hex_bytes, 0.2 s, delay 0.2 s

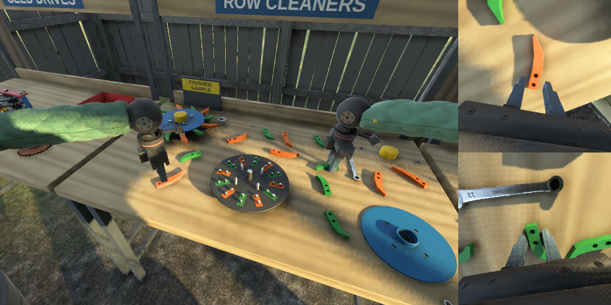R 363 500 547, 0 100 0, -14 0 -99, 28. L -215 469 471, 0 100 0, 50 0 -87, 32. Base. Camera 514, 0 63 78, 100 0 0

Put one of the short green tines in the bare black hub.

7FB808794800800800FFF800800800800800800B58800800800
